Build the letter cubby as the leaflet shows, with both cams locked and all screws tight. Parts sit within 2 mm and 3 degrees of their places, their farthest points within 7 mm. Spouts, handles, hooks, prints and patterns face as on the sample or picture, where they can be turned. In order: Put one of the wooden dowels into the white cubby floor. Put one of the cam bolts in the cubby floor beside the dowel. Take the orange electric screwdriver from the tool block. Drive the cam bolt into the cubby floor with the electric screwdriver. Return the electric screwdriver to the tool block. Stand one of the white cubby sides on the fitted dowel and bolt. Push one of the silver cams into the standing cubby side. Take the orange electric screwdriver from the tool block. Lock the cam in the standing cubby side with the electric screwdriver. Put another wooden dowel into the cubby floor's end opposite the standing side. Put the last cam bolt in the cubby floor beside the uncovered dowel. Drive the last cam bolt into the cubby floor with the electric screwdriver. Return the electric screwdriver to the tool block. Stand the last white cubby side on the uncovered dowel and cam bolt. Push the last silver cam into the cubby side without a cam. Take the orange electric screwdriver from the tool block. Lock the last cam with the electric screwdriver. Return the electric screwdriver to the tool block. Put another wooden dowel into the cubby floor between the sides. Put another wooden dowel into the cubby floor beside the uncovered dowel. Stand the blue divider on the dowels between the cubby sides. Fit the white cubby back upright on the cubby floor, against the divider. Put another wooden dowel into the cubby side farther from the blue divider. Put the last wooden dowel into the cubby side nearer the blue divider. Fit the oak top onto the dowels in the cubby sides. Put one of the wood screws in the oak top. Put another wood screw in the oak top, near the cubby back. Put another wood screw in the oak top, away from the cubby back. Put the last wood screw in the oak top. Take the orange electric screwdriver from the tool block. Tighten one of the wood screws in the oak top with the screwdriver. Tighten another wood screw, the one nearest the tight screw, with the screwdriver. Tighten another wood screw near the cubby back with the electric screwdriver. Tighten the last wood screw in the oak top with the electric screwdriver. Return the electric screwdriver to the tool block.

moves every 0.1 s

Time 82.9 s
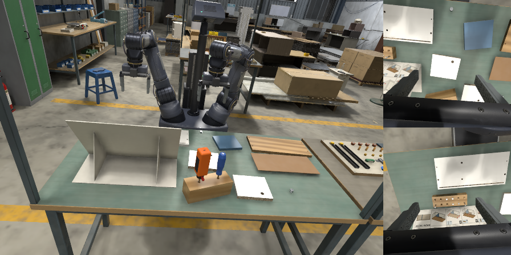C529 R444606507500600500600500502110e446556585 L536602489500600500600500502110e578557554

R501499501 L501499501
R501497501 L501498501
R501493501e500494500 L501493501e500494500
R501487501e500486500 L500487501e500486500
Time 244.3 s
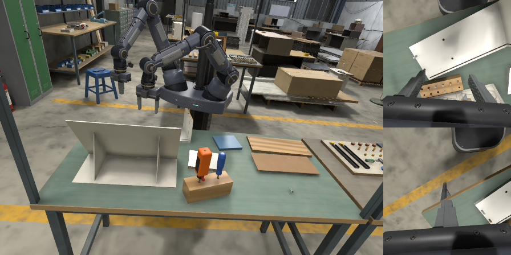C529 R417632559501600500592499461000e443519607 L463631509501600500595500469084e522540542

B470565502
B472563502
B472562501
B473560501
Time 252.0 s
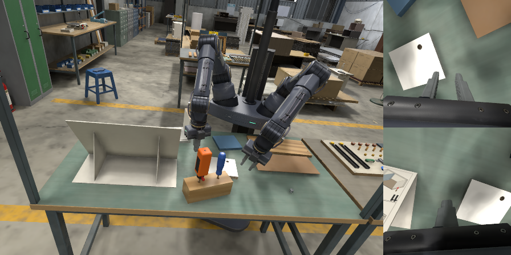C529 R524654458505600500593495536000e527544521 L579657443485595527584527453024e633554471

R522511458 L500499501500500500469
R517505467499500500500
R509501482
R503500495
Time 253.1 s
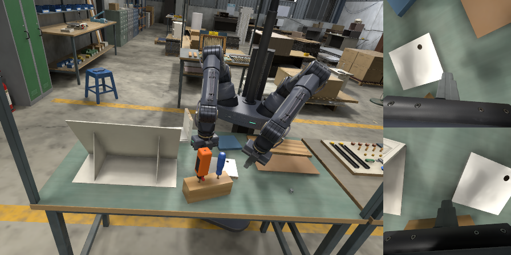C529 R530657446505600500593495536000e532554512 L579657443485595527584527453000e633554471

hold
hold
hold
R500511501 L500511501
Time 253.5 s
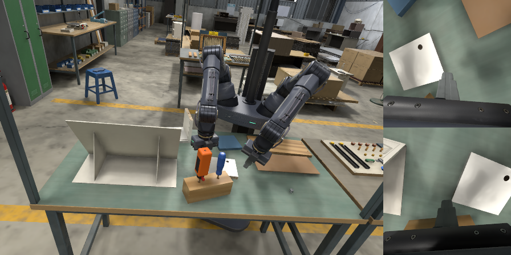C529 R530657446505600500593495536000e532554512 L579657443485595527584527453000e633554471

R500523501 L499522501500499500500
R500527501500499500500 L498527501
R501525500 L498525502500499500500
R501521501 L500521502
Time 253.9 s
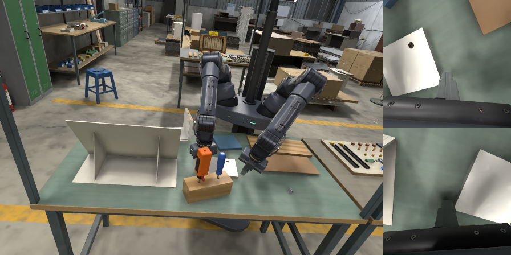C529 R531669446505600500593495537000e532561509 L578669443485595527585527454000e631561469

R501518501 L500517501
R503509501 L497509501
R506502501 L494503501
R507499500 L494499501
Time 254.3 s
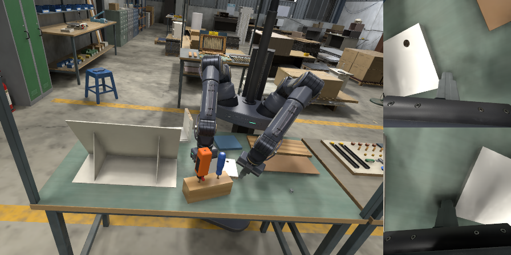C529 R532672446505600500593495537000e533564507 L576672443485595527585527454000e628565468

R506499500 L495499501
R505499501 L496499501
R506499501 L495499502
hold
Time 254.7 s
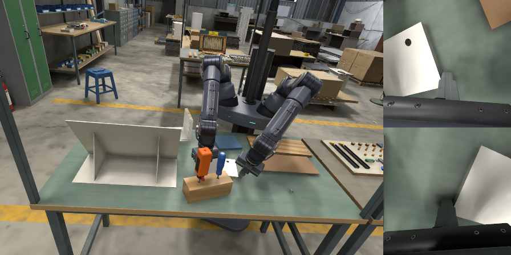C529 R533672446504600500593496536000e534564507 L575672443486595527585526454000e628565468

hold
hold
R506497501 L496496502
R506493501 L496493502
R506488500 L496488502
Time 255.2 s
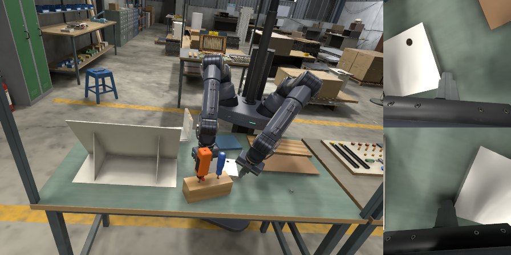C529 R533671446504600500593496536000e534563507 L575671443486595527585525454000e628564468

R506485499 L496485501
R506483497 L495482499
R505482497 L495481498
R506481496 L495480498
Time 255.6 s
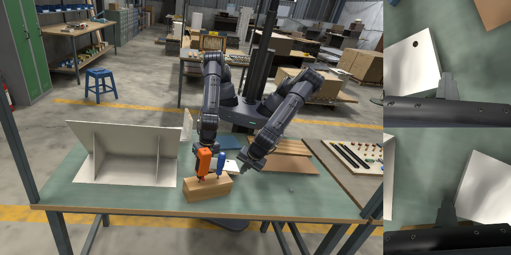C529 R532664445504600500593497536000e534559509 L575664442486595527585525454000e628561469

R506481496 L495480497
R506482496 L495481498
R506481497 L495481499
R506482498 L495481500
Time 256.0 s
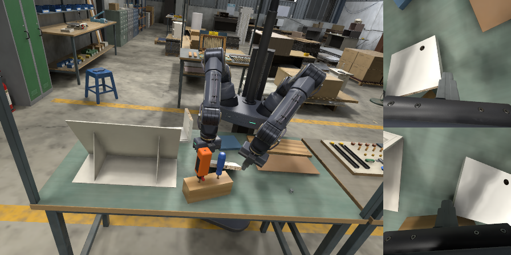C529 R532657443504600500593497536000e534556510 L575657440486595527585525454000e629557471

R506483501499500499500 L495482502499500502500
R506484504496500499500 L496482506497500502500
R507485508494499499500 L496484509494500502500
R507486512491499499500 L496485513491500502500
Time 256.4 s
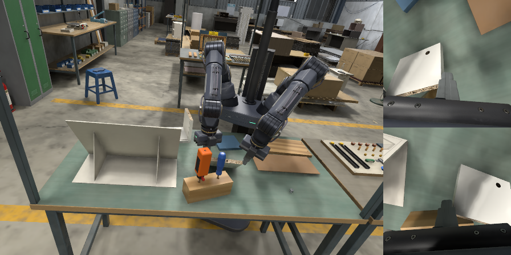C529 R533651445503600493593500537000e534550514 L575651442486597521585522453000e631550474

R507488515488499499500 L497487518488500503500
R508490518484499499500 L497489520484500503500
R508491520482499500500 L497491522481501503500
R507494520481499500500 L497493522481501503500
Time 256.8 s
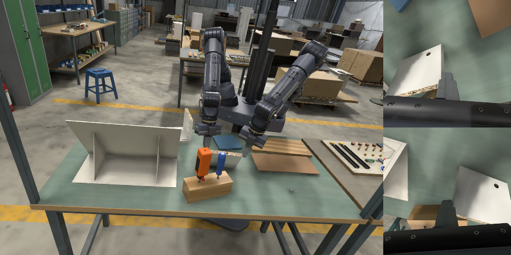C529 R533647453502595470593509536000e532537525 L576647450485599497585512448000e631537484

R507495519481499500500 L497495520481500503500
R508496517482499500500 L497497518483500503500
R508497516484499500500 L497499519484501502500
R508499515486499500500 L497500518486501502500
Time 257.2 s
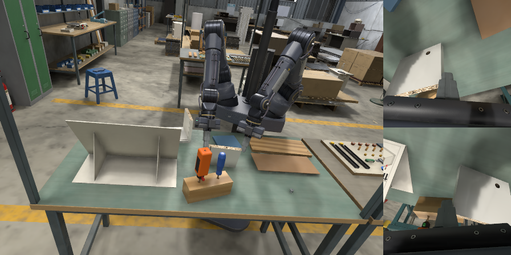C529 R533646460501585447593519532000e532530533 L576646457483594472585499447000e622527501

R508500513488499500500 L497501516488501502500
R508500509491499500500 L497502511492501502500
R507501506494498500500 L497502508495501501500
R507501502
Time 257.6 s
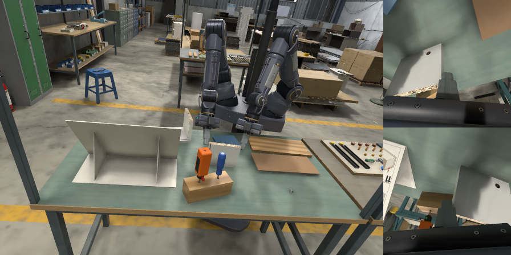C529 R533646464500577437593524529000e534529533 L576645461482590461585494448000e611525515

hold
L496502502500502501500
hold
hold
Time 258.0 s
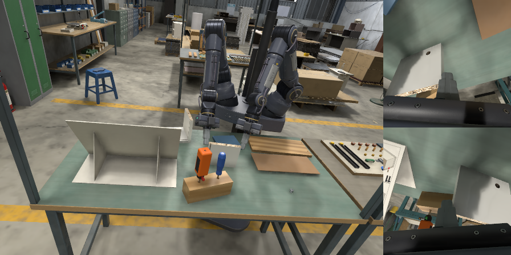C529 R533646464500577437593524529000e533529533 L576645461482590460585494447000e610525516

R507501505 L497502506
R506501508 L499502510
R504500507 L501502508
R500500503 L504501504
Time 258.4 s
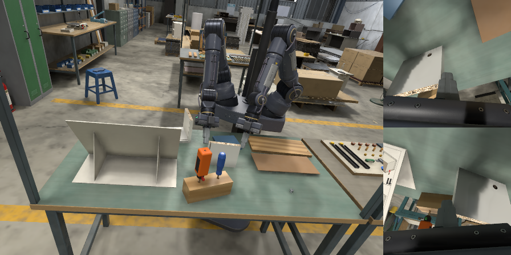C529 R533646466501578437592523530000e532529535 L577646463481590461584494447000e609524518

R495499501 L508500501
R490496502 L512498500
R490488502 L512488500
R492481502501500500500 L509480501500501499540
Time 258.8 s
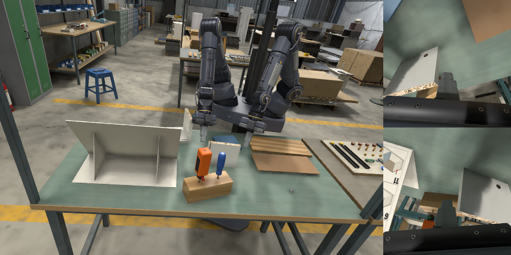C529 R530643466501578437592523530000e528528538 L581642463481590461584495446000e613522518

R492478506506500500500 L505477501502506496540
R490480512513500500500 L499478501503512493540e539491480
R486487521521500500500 L490482500504518490540
R482494529526500500500 L483488501505522488540
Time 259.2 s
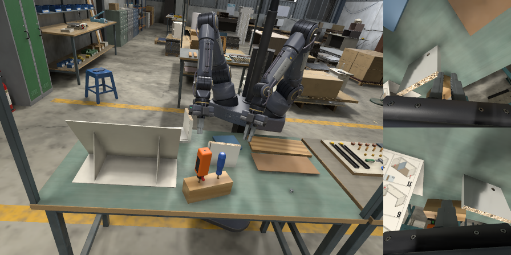C529 R524636473501590457592516535000e525524548 L579634463485594469570488430020e628519512

R480499535528500500500 L479492501506525487531
R482502535528500500500 L478495502507525488500
R485502530524500500500 L478496502507525490500
R488502525520500500500 L478498502507526491500
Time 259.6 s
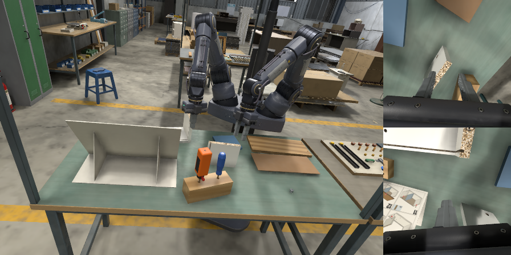C529 R516636486500600493592503538000e522525548 L569632463492598484537488408044e629524501

R493501515512500500500 L477499502508527492500
R498500505 L478499501509526493500
L480499501508523494500
R501499501 L484499501506519496500
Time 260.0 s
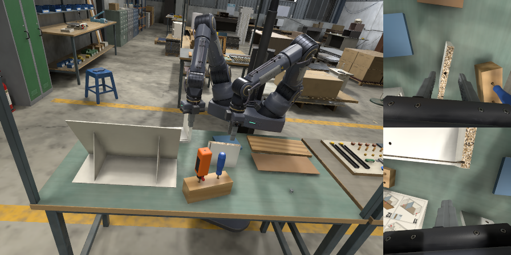C529 R515637488500600500592500539000e522526547 L559632463499600498501498400044e623533492

L492499501503511498500
L498499501
L501500501500500500500
L501500501
hold
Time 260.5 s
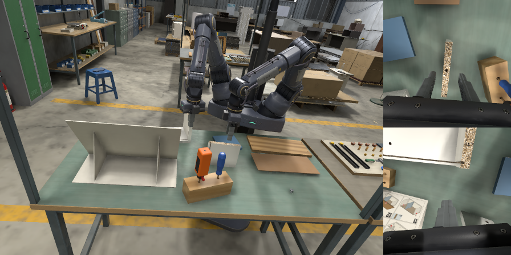C529 R515637488500600500592500539000e522526547 L558632463500600500494500400044e621535490

hold
hold
R502499501
hold
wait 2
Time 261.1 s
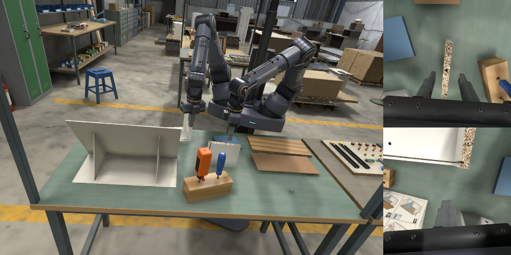C529 R515637488500600500592500538000e522526547 L558632463500600500494500400044e621535490

L497513501
L493527502500501500500
L494535502
L497538502
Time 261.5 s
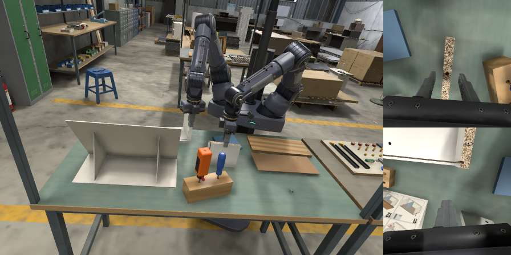C529 R515637488500600500592500538000e522526547 L555644463501600500494500400044e616540488

L500540501
L501539501
L501532501
L501523501
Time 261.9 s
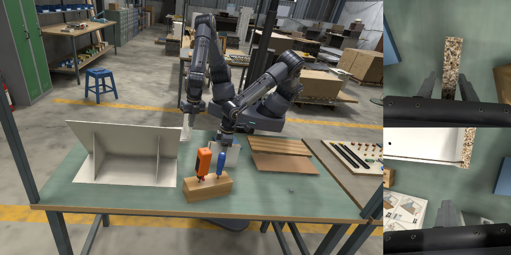C529 R515637488500600500592500539000e522526547 L555659464501600500493500400044e611548485

L501516500
L501512500
L501505500
hold
L501502501500500500460
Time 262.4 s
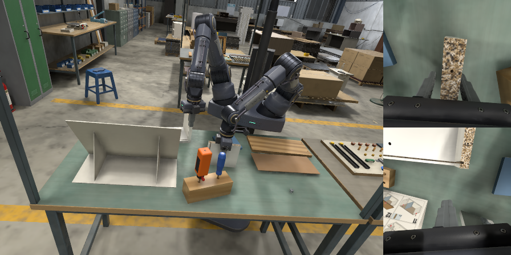C529 R515637488500600500592500539000e522526547 L555663463500600500494500400044e609551484

L501502501500500500460
L502502502500500500460
hold
L502502501501500500460
R501499500 L502502501501500500473
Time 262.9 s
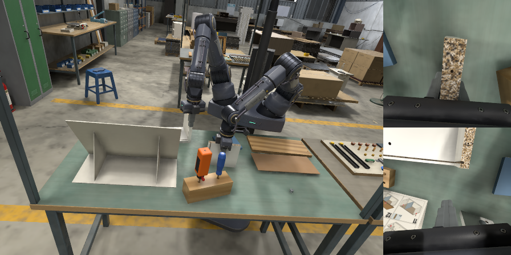C529 R515637488500600500592500539000e522526547 L555663463500600500494500400016e609551483

hold
hold
hold
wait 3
R493498510 L501491501
